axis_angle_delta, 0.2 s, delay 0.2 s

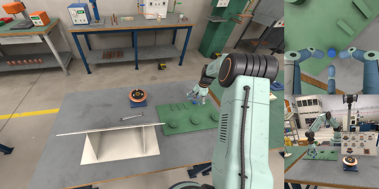R 515 -282 910, 0 0 -100, 99 11 0, 38, tips 0 -27 133, 23 14 133, -24 14 132. Base. Camera 49 195 1551, 67 -13 -73, -18 -98 0

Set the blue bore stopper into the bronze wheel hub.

position: 0.1 0.0 -2.6; rotation: -0.46 -0.89 -0.05 0.1; gripper: 3.8; thumb: 0.0 0.0 0.0; index: 0.0 0.0 0.0; middle: 0.1 0.0 0.0
base: 0.0 0.0 0.0
